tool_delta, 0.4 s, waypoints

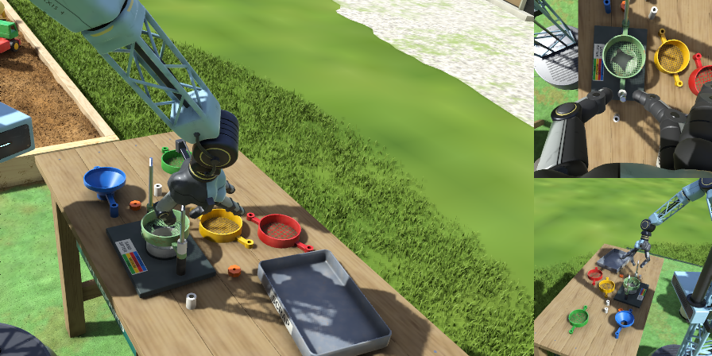R -102 703 962, -23 90 38, 86 0 52, 33, tips 0 -30 176, 30 125 157, 0 27 178, -30 124 157. Base. Camera 1652, 6 52 85, 99 -12 0

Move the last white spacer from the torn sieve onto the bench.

R470501560500499500496t500503500i500500500m500497500r500500501 B500500500
